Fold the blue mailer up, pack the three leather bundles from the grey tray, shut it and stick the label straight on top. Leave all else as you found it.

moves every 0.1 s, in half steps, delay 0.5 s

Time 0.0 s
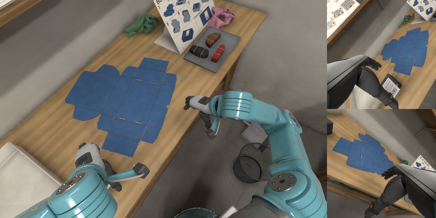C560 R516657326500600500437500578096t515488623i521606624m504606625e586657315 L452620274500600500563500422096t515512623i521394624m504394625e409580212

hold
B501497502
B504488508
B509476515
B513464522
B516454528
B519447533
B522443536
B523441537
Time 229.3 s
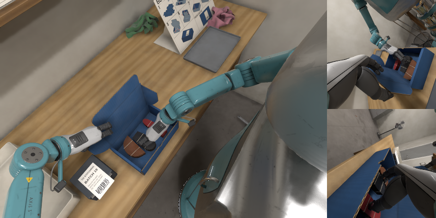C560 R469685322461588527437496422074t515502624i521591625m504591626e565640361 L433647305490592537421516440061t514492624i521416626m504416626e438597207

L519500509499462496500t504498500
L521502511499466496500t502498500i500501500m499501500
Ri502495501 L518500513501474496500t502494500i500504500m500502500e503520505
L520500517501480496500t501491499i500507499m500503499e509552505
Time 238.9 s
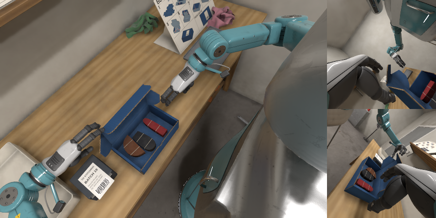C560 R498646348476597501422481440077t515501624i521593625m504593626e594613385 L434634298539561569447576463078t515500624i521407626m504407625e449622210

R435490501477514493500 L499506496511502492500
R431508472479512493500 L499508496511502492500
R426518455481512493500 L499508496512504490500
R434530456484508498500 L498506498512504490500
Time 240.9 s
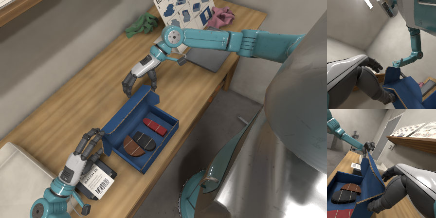C560 R466644347480591463414466462078t515500624i521593625m504593626e564623378 L439638298543537582475592471078t515500624i521407626m504407625e459632206

R495502495502494502500 L513504524498520500500
L506502511498508500500
Rt499503501
Ri501500501
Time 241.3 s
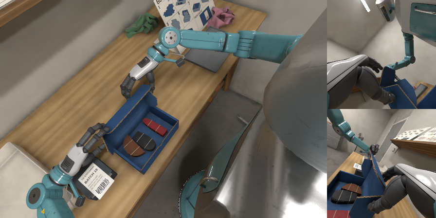C560 R464644345480591464418464455079t515499624i521593625m504593626e562623377 L440638303557541572464590477079t515501624i521407626m504407625e453628220

Lt498498501
hold
Rt499502500
Rt500507500i500496500m500498499
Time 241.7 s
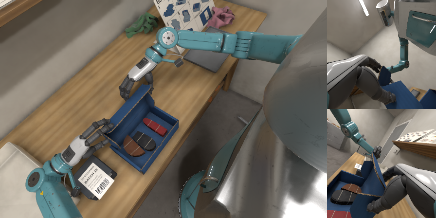C560 R463644345480591465420464452080t516499624i520593625m504593626e561623377 L442639305563542565462590479079t516500624i521407626m504407625e451625227

Rt500513501i500492501m500496500 L502500502500500502500
R503502496502496500500t500516501i500490501m500495500 L510502501497504510500t497499500
R505504493504494499500t500510501i501494500m500498500 L516504500493508519500t498500500
R507504491504492499500t499505500m500498500 L520506499492510525500t499496500i500503500m500502500
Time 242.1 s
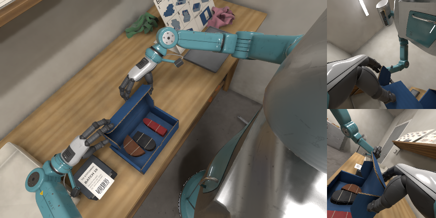C560 R463644345480591465420464453079t515499625i521594626m504593626e561623377 L442639305563542565462590479078t516500625i521407626m504407625e451625227

R507504491506492499500t499501499i501499499 L520506501492512529500t499495500i500504500m500503500
R505504491506492499500t499499499i501500500m500499500 L522508501490512529500
R505504491506492499500t499499500i501501500m500501500 L522506499490510527500t499494500i500504500m500503500
R510506487504492499500t498499500i501502500 L525510496496510528500t498494500i500504500m500503500
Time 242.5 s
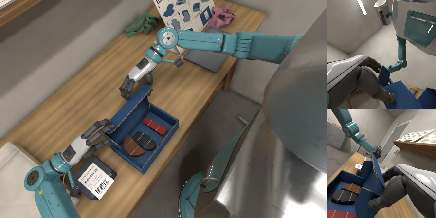C560 R464645344481592465420465451066t516508626i520588626m504588625e560623377 L443639305562548562455586477078t516500625i521406626m504407625e450624226

R514510486504492499500t498499500 L525514492500508528500
R516512484506492499500i501502500m500501500 L528516490502508529500t498497500i500501500
R514514486506492499500 L528516490504508529500t497499500
R514514486504494499500t498501500 L528518490502506531500i500499500m500499500
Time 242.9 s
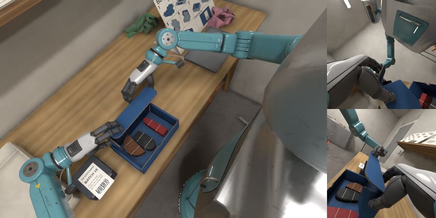C560 R465645342483593468423467445069t517504625i520588626m504588625e560623377 L447641304555565553437574476073t517498625i521409625m504410625e448622223

R514516486505494497500 L527522492501502533500t497500500e505506466
R514518486 L527524492501502535500
R512518488505494497500t498502500i501500500 L527526492499502534500
R512518488505494497500 L525526494499500534500t497500500
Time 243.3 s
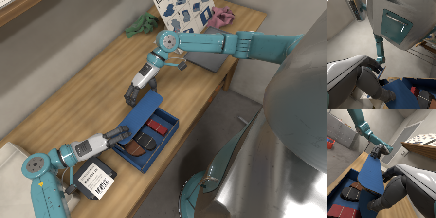C560 R468647339485594471426470441073t517501625i520590625m504589625e561623377 L452645302543575550422559480071t517497625i521411625m504412625e448621217

R510518487505494497500m500501500 L521528495499496534500i500499500
R510516487505494497500 L521528497499496534500
R510516487 L521528497499496532500
R510516489504496499500 L516526498500494530500
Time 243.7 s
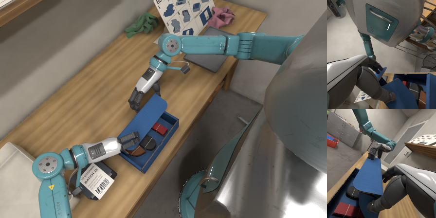C560 R471650337487595472427472438077t516499624i520592625m504589625e563624377 L457649300525583549410538481073t517498625i521410625m504411625e448621210

R510516489504496499500 L514526498500494528500t497499500
R510516489504494499500 L514528498502494529500
R510516489 L512526498502494527500t498498500
L508516499502496516500
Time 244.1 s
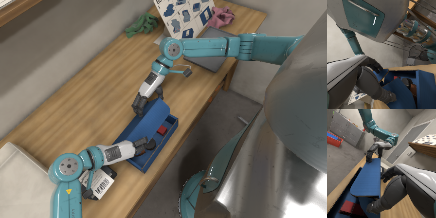C560 R474653335489596474428474435079t516498624i520592625m504590625e564625377 L460655298503587548404515478075t517500625i521409625m504410625e449620205

L502506502501498506500
L500502502
R501502496
hold
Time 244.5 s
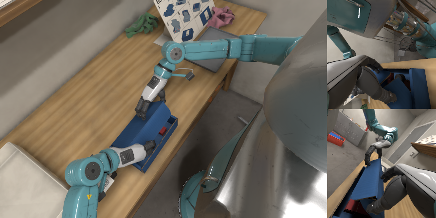C560 R476656333489596476430475433080t516497624i520593625m504590625e565626376 L462660298483586548404496473076t517500624i521409625m504409625e450620201

R501504496500498500500 L502502502500498502500
R503508496502494500500 L505512505499494510500
R505514497502492500500 L511520506497488518500
R507516497502490500500 L513526508497484520500
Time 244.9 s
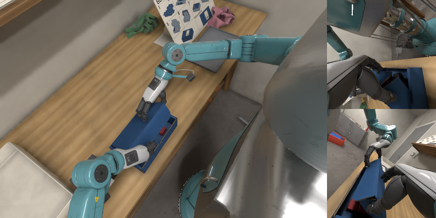C560 R476656333489596476430476433080t515497624i520594625m504590625e565626376 L462660297481585548404494472076t518500624i521409625m504409625e450620200

R507518497500490502500 L513526508499484520500
R509524495502490502500 L511528506500486516500
R513528492502490502500 L512530502499488508500
R514534488504490503500 L510528497501494492500
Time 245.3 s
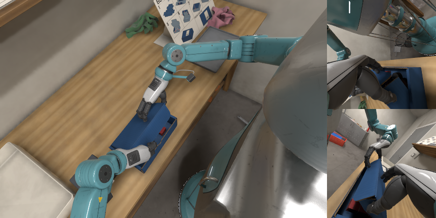C560 R477657333489597476432475431080t516497624i520594625m504590625e566626376 L463663298473585546406487468077t518501624i521409625m504410625e451621200

R514536490506490503500 L508522497505500477500
R507524493504492503500 L502510498507500481500
R505512495
hold
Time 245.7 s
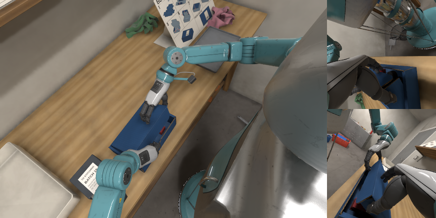C560 R478662332488596476437474427080t516497624i519594625m504590625e567628375 L465668298460582541411477460077t517502624i521409625m505410625e453625201

L499498504502500498500
hold
hold
R511504510512492498500 L499494492502496500500t499497500m499502500
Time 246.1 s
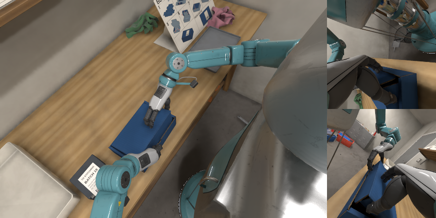C560 R480666331486596477441473424081t516497624i519594625m504590625e568629374 L466672297469585543410488459079t517502624i521409625m505408625e455625198

R521506521522488501500t499505501i502498501m500501500 L497488479500494500500t500499500m500501500
R529514520523488505500t500502501i502498501m500504500e522482517 L488484470497494493500t500502500m501500500
R533526513521488509500t500498500i501500500m500505500 L483484463492496487500t501504500i500498500m500498500
R530532502521488505500i501499500 L474484458490498484500t500502500i500495500m500496500
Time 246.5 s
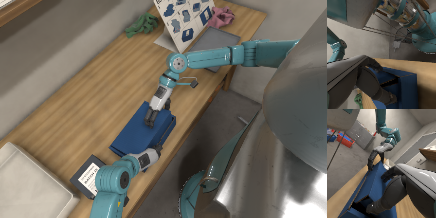C560 R480666331486596477441473424081t516497624i519594625m504590625e568629374 L466672297470585543409489459079t517502624i521409625m505408625e455625198

R525534496522488499500 L464482452490500484500t499499500i500496500m499497500
R513526494519492497500i501498501 L455482447490500482500
R505520497512494498500 L453482447490500484500
R500510498 L470488467493500491500
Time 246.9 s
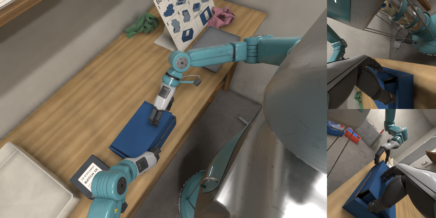C560 R485669335483598490448482416080t515500625i521596625m504593625e572627377 L464669291472587540411491456080t517503624i521409625m505408625e454621193

L490496488
R502502500i501498500
hold
L500500500
